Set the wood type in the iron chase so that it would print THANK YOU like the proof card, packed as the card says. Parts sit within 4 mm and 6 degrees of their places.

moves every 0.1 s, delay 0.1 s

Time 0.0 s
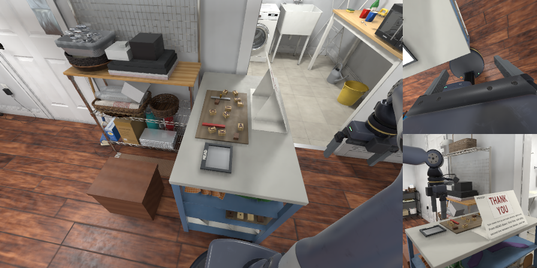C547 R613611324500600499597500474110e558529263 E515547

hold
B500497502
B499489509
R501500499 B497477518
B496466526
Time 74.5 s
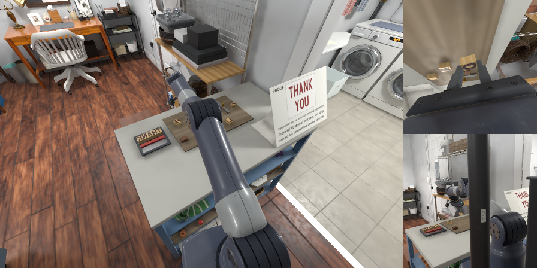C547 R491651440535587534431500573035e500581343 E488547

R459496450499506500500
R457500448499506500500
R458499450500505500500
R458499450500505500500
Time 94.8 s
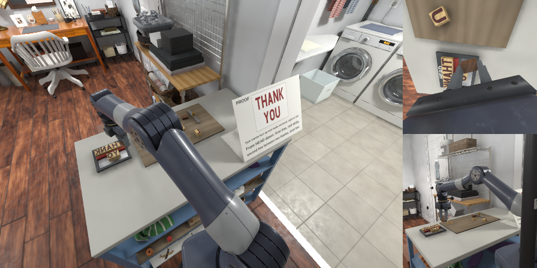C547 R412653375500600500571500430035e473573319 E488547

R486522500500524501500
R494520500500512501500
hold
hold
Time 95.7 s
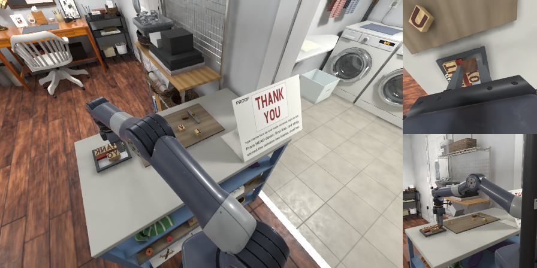C547 R408661375500600500553500415035e469580321 E488547

R500504499
R501504499
R501505499
R501505499
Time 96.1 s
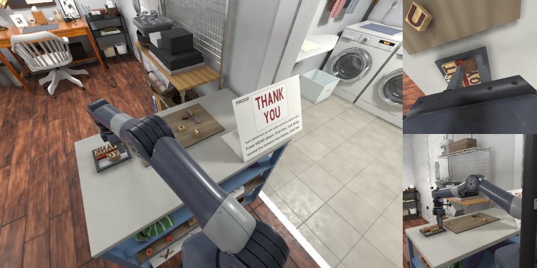C547 R408663375500600500553500415035e469582321 E488547

R501505499
R501504500
R501504500
R501504500
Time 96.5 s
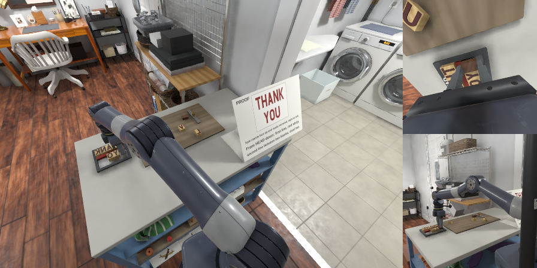C547 R407665375500600500553500415035e468583321 E488547

R502503500
R502502501
R501501501
R501502500
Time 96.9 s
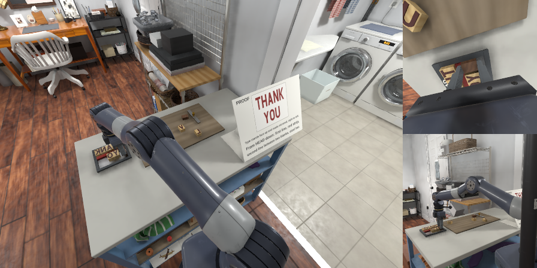C547 R408667376500600500553500415035e468584322 E488547

R501501500
hold
hold
R501500500501501500510
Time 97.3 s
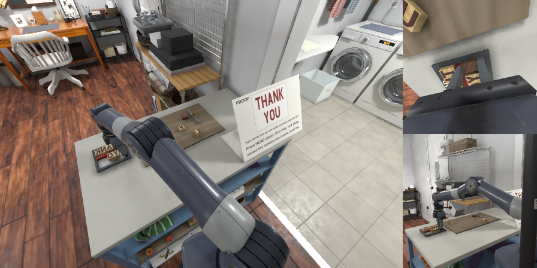C547 R408668376500600500553500415035e468584322 E488547

R501499500501501500509
hold
hold
hold
hold
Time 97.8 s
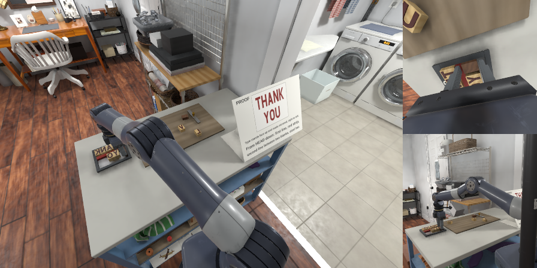C547 R408668376500600500552500415044e468584321 E488547

R501495499
R502480500500499500500
R505467505501496499500
R515464523504488495500
R525471540507480491500
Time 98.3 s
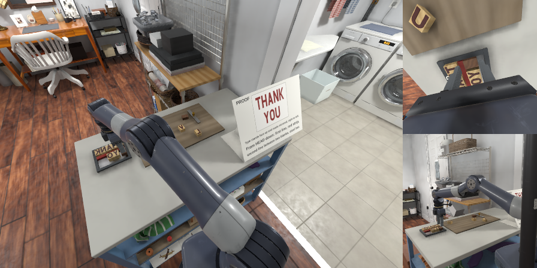C547 R409658378502600502556501417044e470582322 E488547

R529484550509476490500
R529493551510475491500
R523499541509480493500
R517499531507485495500
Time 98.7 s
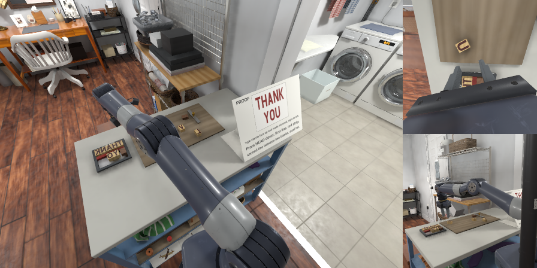C547 R421652399512598517581500442044e472588328 E488547

R509499515504492498500
hold
hold
hold
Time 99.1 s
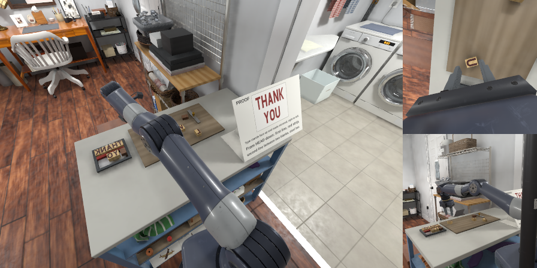C547 R424652405513597523587500451044e473588329 E488547

hold
B501499500
B501498500
hold
hold
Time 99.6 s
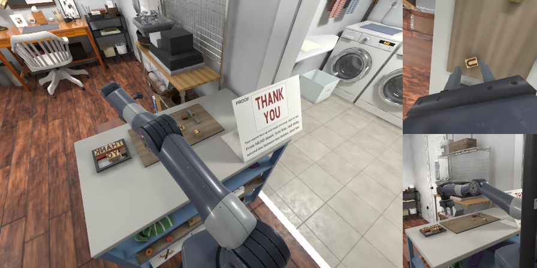C547 R424652405513597523587500450044e473588329 E488547

hold
hold
hold
R501508499
R501518499
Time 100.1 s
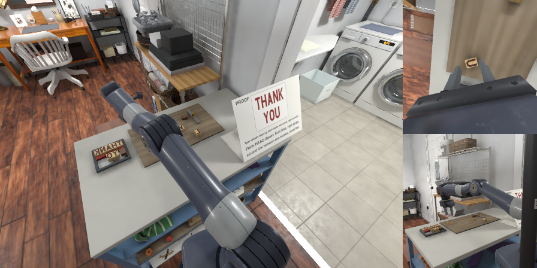C547 R424653405513597523587500450044e473588329 E488547

R500523499
R500523499
R501521499
R501518499
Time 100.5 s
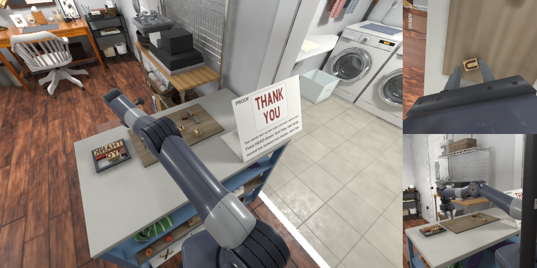C547 R423663405513597523587500450044e472591330 E488547

R501510499
hold
hold
R501498499500501500460
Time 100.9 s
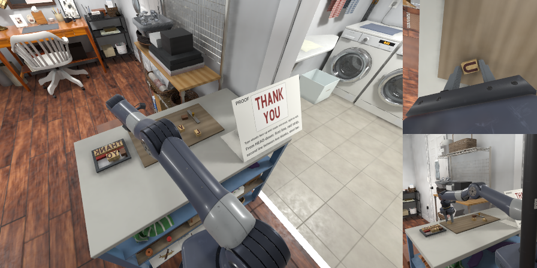C547 R423667405513597523587500450044e472593330 E488547

R501499499500501500460
R501499499500500500460
hold
R501497499
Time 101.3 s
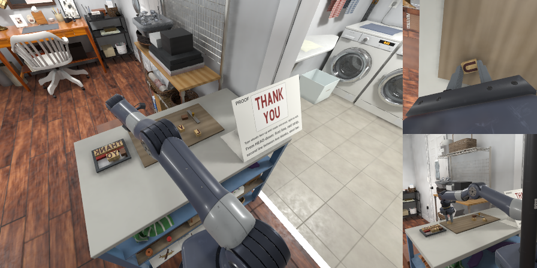C547 R423667405513597523587500450035e472593330 E488547

R501483499
R500467498500496500500
R493461491500482500500
R485466483500467500500
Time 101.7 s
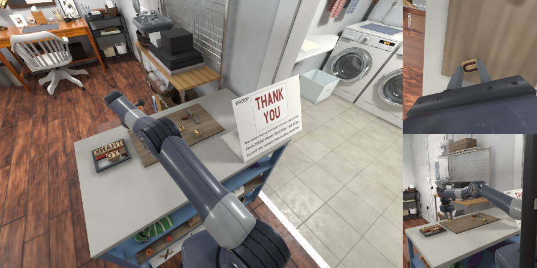C547 R423658404512597523589500455035e473586328 E488547

R480478477500457500500
R478492474500452500500
R477499473500451500500
R477499472500450500500
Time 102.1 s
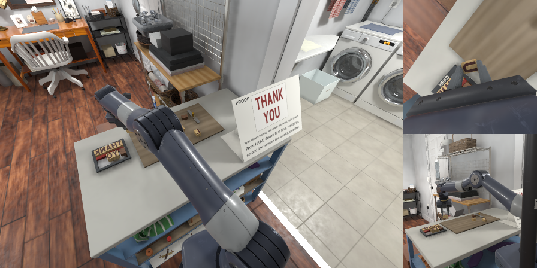C547 R413651395495597525598500520035e475572321 E488547

R477498472500450500500
R478498471500449500500
R479499471500449500500
R479499470500449500500
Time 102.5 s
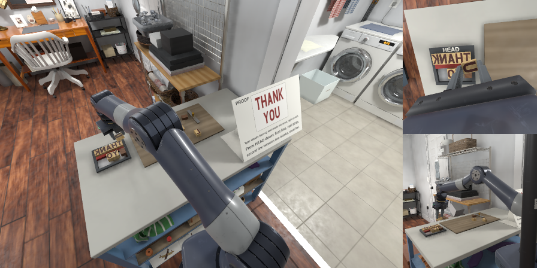C547 R403650382479597515557500582035e474570318 E488547

R479499470500449500500
R480499471500451500500
R481505472500452500500
R484510475500457501500
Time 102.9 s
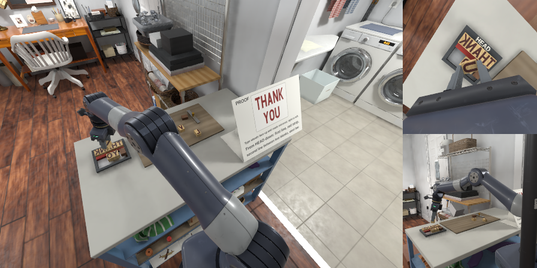C547 R393651370475597496485500599035e469576318 E488547

R490518483500470501500
R495522490500484500500
R498515495500493500500
hold
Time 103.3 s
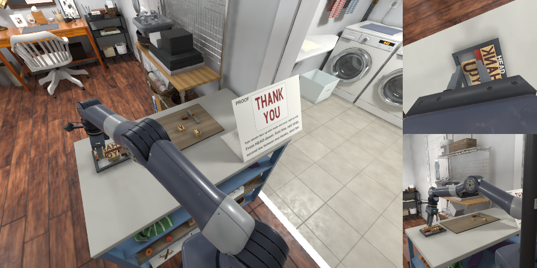C547 R389659363479597486449501586035e466584319 E488547

hold
R502499500
R502502500
R502504500
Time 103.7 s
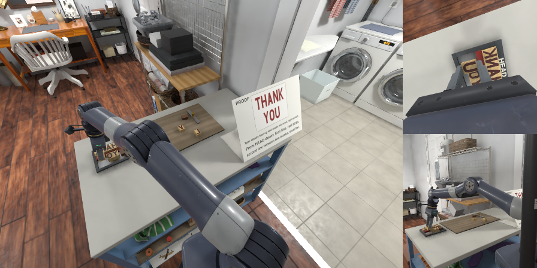C547 R389660364478597486448500585035e466584319 E488547

R501505500
R501504500
R501504500
R501504500
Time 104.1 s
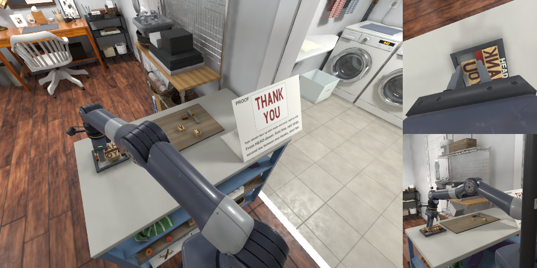C547 R389662364478597486448501585035e465585319 E488547

R501505499
R501504499
R501504499
R501504500
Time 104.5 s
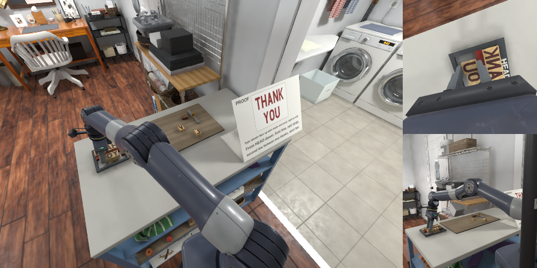C547 R389665364478597486448501585035e465586319 E488547

R502504500
R504502502
R505500503
R505500503
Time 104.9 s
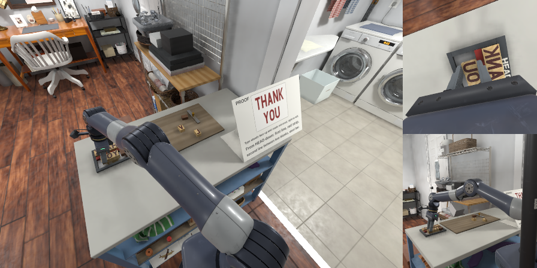C547 R390666365478597486448500585035e465587320 E488547

R503501502
R502501501
R501501500
R501501500501500500500
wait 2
R501499500500500500500
